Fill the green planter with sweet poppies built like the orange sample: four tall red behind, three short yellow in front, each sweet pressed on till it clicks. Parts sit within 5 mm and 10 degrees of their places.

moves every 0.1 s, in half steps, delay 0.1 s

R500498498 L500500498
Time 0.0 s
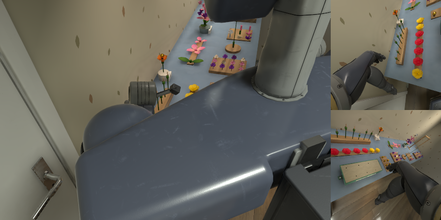C543 R578646427500600500467500594096t515488623i521606624m504606625r487607622l472604602e625648362 L475659408500600500533500406096t515512623i521394624m504394625r487393622l472396602e478663329

B500498502
B500492507
L500498498 B499483514
B499475521
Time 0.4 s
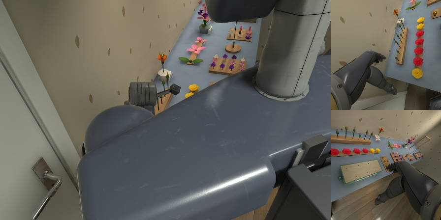C543 R577646428500600500466500594096t515488623i521606624m504606625r487607622l472604602e626648363 L475659407500600500534500406096t515512623i521394624m504394625r487393622l472396602e479663329

R508502499 B500467528
B500460534
B499454539
B500449543
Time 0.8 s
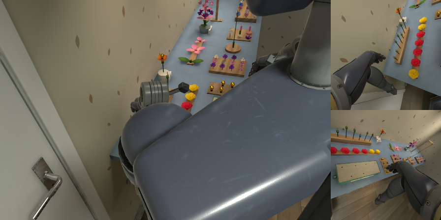C543 R582646436500600500457500590096t515488623i521606624m504606625r487607622l472604602e634648375 L481659407500600500543500410096t515512623i521394624m504394625r487393622l472396602e491663329

B500444547
B500441551
B501438553
B501437554
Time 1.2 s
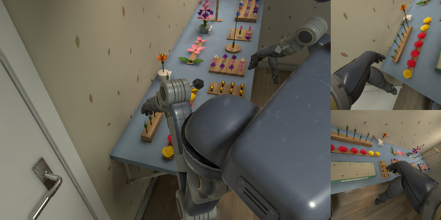C543 R586646450500600500444500583096t515488623i521606624m504606625r487607622l472604602e647648396 L491658406500600500556500417096t515512623i521394624m504394625r487393622l472396602e511663331

B501436555
B501436554
B500438553
B500441550
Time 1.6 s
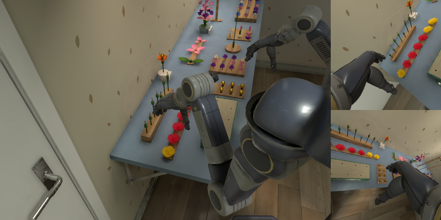C543 R588646465500600500433500574096t515488623i521606624m504606625r487607622l472604602e657648424 L501659407500600500567500426096t515512623i521394624m504394625r487393622l472396602e535663337

B500445547
B500449543
B500455539
B500461534
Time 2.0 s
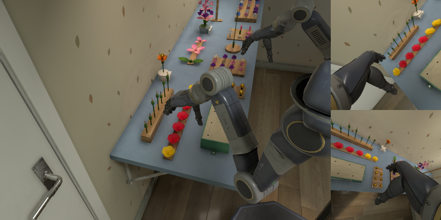C543 R588646482500600500422500562096t515488623i521606624m504606625r487607622l472604602e662648450 L511658410500600500578500438096t515512623i521394624m504394625r487393622l472396602e554663345

B500469527
B499476521
B499484514
B500492507
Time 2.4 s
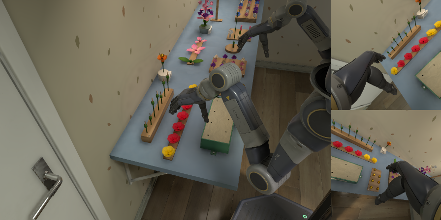C543 R586646489500600500417500556096t515488623i521606624m504606625r487607622l472604602e663648465 L515659412500600499583500444096t515512623i521394624m504394625r487393622l472396602e565663351

hold
hold
hold
hold
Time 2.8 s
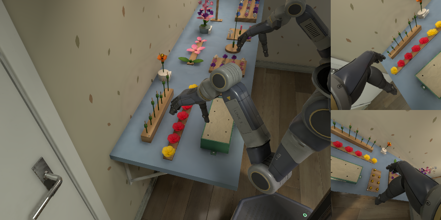C543 R586646489500600500416500555096t515488623i521606624m504606625r487607622l472604602e663648467 L515659412500600500583500445096t515512623i521394624m504394625r487393622l472396602e566663352

hold
hold
hold
hold
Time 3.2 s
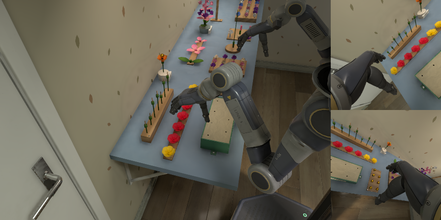C543 R586646490500600500417500555096t515488623i521606624m504606625r487607622l472604602e663648467 L516658412500600500583500445096t515512623i521394624m504394625r487393622l472396602e566663352

R499500496
R502510498e500510500 L502510498e500510500
R502526498e500526502 L502526498e500528500
R502540498e500540498 L502542498e502540500
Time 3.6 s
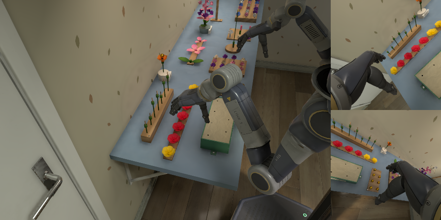C543 R586648490500600500417500555096t515488623i521606624m504606625r487607622l472604602e663649466 L516660412500600500583500445096t515512623i521394624m504394625r487393622l472396602e566664352

R500548498e499548492 L500550498e505544495
R500546498e499546492 L500548498e503542495
R502540498e500542498 L501540496e500540500
R502536498e501538504 L502536498e498540502
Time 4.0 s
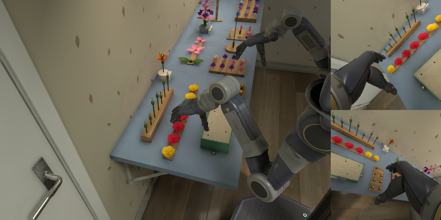C543 R586659490500600500416500555096t515488623i521606624m504606625r487607622l472604602e663659465 L516671412500600500583500445096t515512623i521394624m504394625r487393622l472396602e567673351

R502528498e500532514 L502528498e491538507
R502512498e498518514 L500514498e491524507
hold
hold
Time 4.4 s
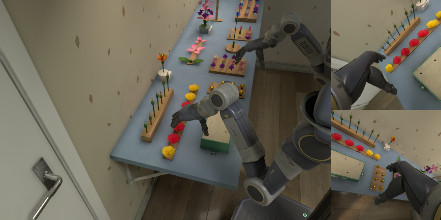C543 R586664490500600500417500555096t515488623i521606624m504606625r487607622l472604602e663666467 L516676412500600500583500445096t515512623i521394624m504394625r487393622l472396602e566680352

hold
hold
R500500498
R496500499
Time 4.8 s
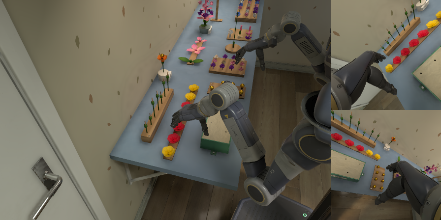C543 R586664490500600500417500555096t515488623i521606624m504606625r487607622l472604602e663666467 L516676412500600500583500445096t515512623i521394624m504394625r487393622l472396602e566680352

R486500498500496498500e497490517
R472502500500492498500e495478533
R454502501498488498500e488466551
R438500502497486496500e478454564
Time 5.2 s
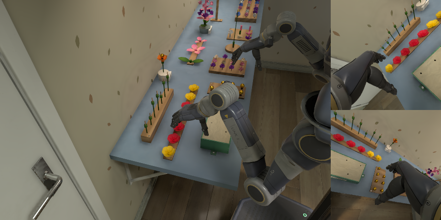C543 R581664490501600499414502552096t515488623i521606624m504606625r487607622l472604602e662663471 L516676412500600500583500445096t515512623i521394624m504394625r487393622l472396602e566680352

R425498502497484496500e464442570
R415496497497484496500e453434572
R404490493500486498500e440426572
R399482489502488500500e429420566
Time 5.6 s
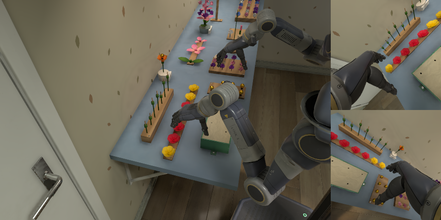C543 R564664490505600497409506541096t515488623i521606624m504606625r487607622l472604602e655651486 L516676412500600500583500445096t515512623i521394624m504394625r487393622l472396602e566680352

R399474485502490502500e423420554
R400468481501492506500e423420540
R408464478501494508500e425428526
R420464478503496506500e434436516
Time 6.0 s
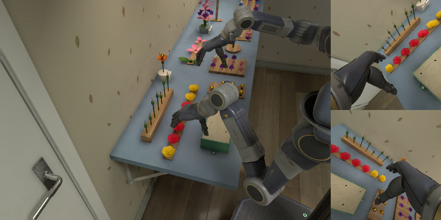C543 R544659488505600499406505535096t515488623i521606624m504606625r487607622l472604602e638633498 L515676412500600500583500445096t515512623i521394624m504394625r487393622l472396602e566680352

R436468480503498506500e445448509
R457474484501498506500e464466504 L502498498
R478486491e482482501
R495494497e494498499
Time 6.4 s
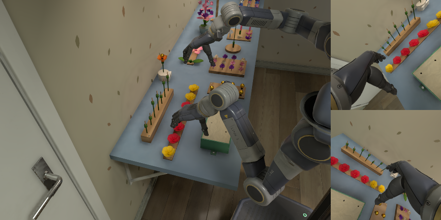C543 R529652484501600500405501532096t515488623i521606624m504606625r487607622l472604602e626621500 L515676412500600500583500445096t515512623i521394624m504394625r487393622l472396602e566680352

R502498498500500502500e502504500
hold
hold
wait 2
R501498496
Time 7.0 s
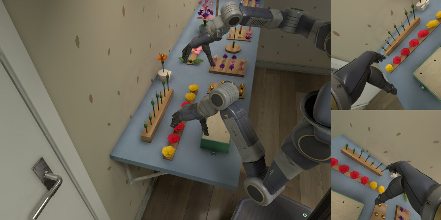C543 R528652484500600500405500532096t515488623i521606624m504606625r487607622l472604602e625621500 L516676412500600500583500445096t515512623i521394624m504394625r487393622l472396602e566680352

R501498494
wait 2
R502498498
hold
Ri501500500r500487501l500497502
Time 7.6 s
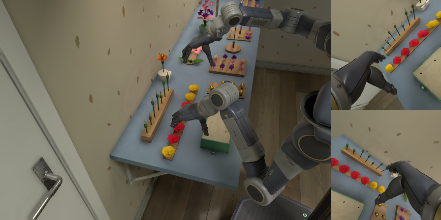C543 R528652484500600500405500532096t515488623i521606624m504606625r487607622l472604602e625621500 L516676412500600500583500445096t515512623i521394624m504394625r487393622l472396602e566680352

Ri502500500m501500500r500460494l502476507
Rm502500500r502439468l506444494
Ri502500500m502500500r503449451l507439465
Rr502475452l504461454
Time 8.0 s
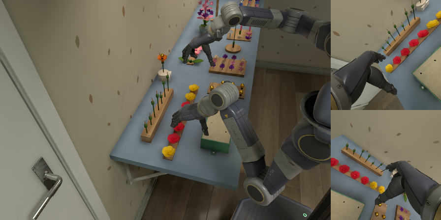C543 R528652484500600500405500532096t515488623i523605624m505606625r487565614l474577609e625620500 L516676412500600500583500445096t515512623i521394624m504394625r487393622l472396602e566680352

Rr501495474l502490464
Rl500501488
Rr500500498l501500497
Rr500500499l501500498
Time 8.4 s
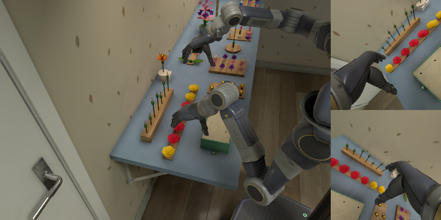C543 R528652484500600500405500532096t515488623i524605624m506606625r490540567l479538561e625620500 L516676412500600500583500445096t515512623i521394624m504394625r487393622l472396602e566680352

Rl500501497
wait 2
R491492493t500505501i500491501m500494500 L497492478
R475488486t500512501i500485501m500488500 L491484457
R452500475i500486500m500488500 L488478439
R430516468t500513500i500489500m500488500 L485472429
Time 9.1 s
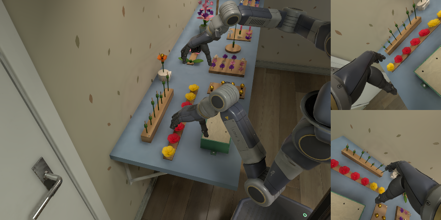C543 R526650482500600500405500532090t515493624i524596626m506601625r490540566l478539560e622620500 L515674408500600500583500445096t515512623i521394624m504394625r487393622l472396602e566680351

R418530464t500513500i500488500m500488500e421502474 L481468420
R413538463t500514500i500487500m500488500e420502468 L481466414
R413542463t500513500i500488500m500488500e421506462 L480466410
R419542464t500511500i500488500m500488500e424508457 L482466412
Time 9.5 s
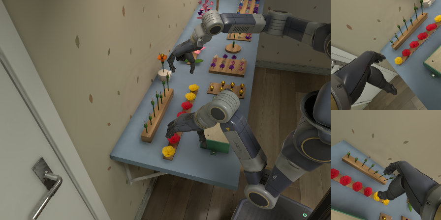C543 R508657475501600500405501532058t515509624i524580625m506585625r490540566l478539560e606620494 L511668391500600500583500445096t515512623i521394624m504394625r487393622l472396602e565680349

R443532472t500510500i500488500m500488500 L488472435e462492478
R467520483t500509500i500495500m500488500 L492482461e459492448
R476514490t500509500i500495500m500495500 L496488472e461492429
R478512491t500503500m500495500 L496490474e467490430
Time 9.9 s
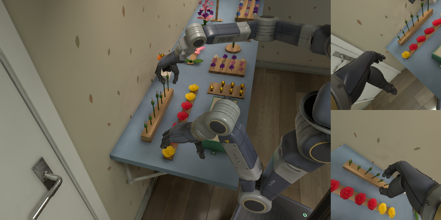C543 R495663470501600500405501532034t515521624i524568626m506572625r490540566l478539560e594621487 L508662377500600500583500445096t515512623i521394624m504394625r487393622l472396602e557679344

R476512490t500503500m500497500 L496490472e475488441
R476514490i500498499m500498499 L496490472e481490454
R470520487t500501500i500499500m500498500 L492486465e480486450
R452532479t500504499i500498499m500498499 L490478449e477478433
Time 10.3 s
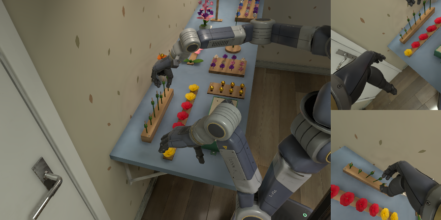C543 R489667467500600500405500532023t515527624i524564625m506565625r490540566l478539560e589622483 L506660371500600500583500445096t515512623i521394624m504394625r487393622l472396602e551676331

R445536474t501511497i499495499m500494498r500500497l501500498 L488476437e480474426
R456530478t500501500i499500500m500499500r500500499l501500500 L489478441e488476439
R474518488t500504499i499498500m500498500r500500499l501500499 L493482457e494482459
R491506495t499496502i501503501m500503502r500500502l500500501 L499490480
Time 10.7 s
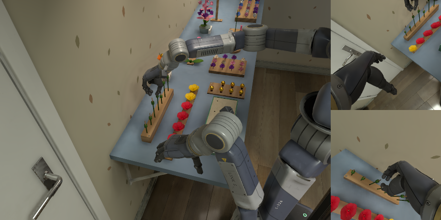C543 R478674462501600500405501532012t516534623i523561624m506561624r490540565l479539559e580623474 L503655359500600500583500445096t515512623i521394624m504394625r487393622l472396602e548671317

Rm500502501r500500501
Rt500497501
Ri500501500
R502498500
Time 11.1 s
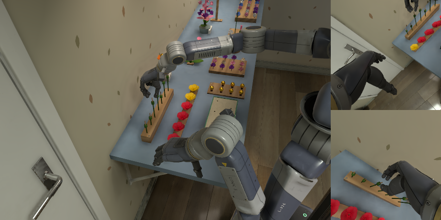C543 R477675462500600500405500532018t515530624i524563625m506564625r490540566l479539559e579623472 L503654356500600500583500445096t515512623i521394624m504394625r487393622l472396602e548670314

hold
L504498499
hold
hold
hold
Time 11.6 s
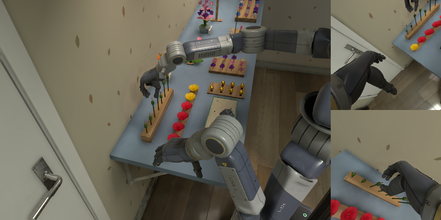C543 R477675462500600500405500532019t515530624i524564625m506564626r490540566l479539559e579623472 L503654356500600500583500445096t515512623i521394624m504394625r487393622l472396602e548670314

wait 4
R505498503
hold
hold
hold
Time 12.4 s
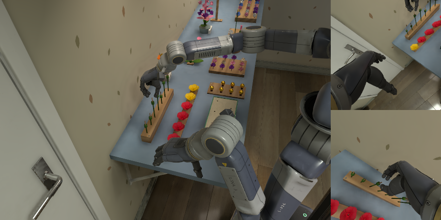C543 R477675462500600500405500532019t515530624i524564625m506564626r490540566l479539559e579623472 L503654356500600500583500445096t515512623i521394624m504394625r487393622l472396602e548670314

R504512499 L499490482e497490480
R504526501 L494482460e496482462
R504538501 L489476443e497476454
R506542499 L488472433e500472447
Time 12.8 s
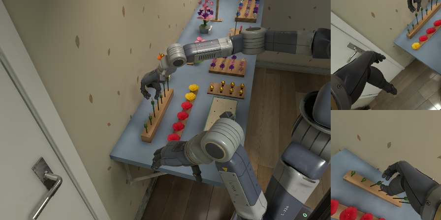C543 R477679462500600500405500532019t515530624i524564625m506564626r490540566l479539559e579625472 L502652351500600500583500445096t515512623i521394624m504394625r487393622l472396602e547668310

R504534499 L487470429e505466441
R504522501t500504500i500496500m500495500 L487470431e512460435
R504510501t500505500 L489474441e515462441
Rt500505500i500495500m500494500 L493480455e513470455
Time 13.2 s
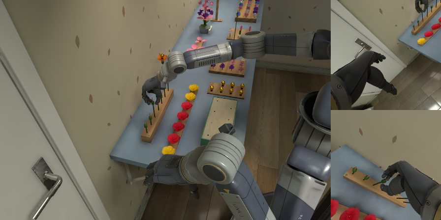C543 R477686462500600500405500532015t515531624i524562625m506562626r490540566l479539559e580628471 L498646335500600500583500445096t515512623i521394624m504394625r487393622l472396602e549661297

Rt500504500i500495500m500494500 L498490476e508482476
Rt500504500i500495500m500494500 L501496494
Rt500499500i500501500m500494500
Rt500502499i499499499m500500499
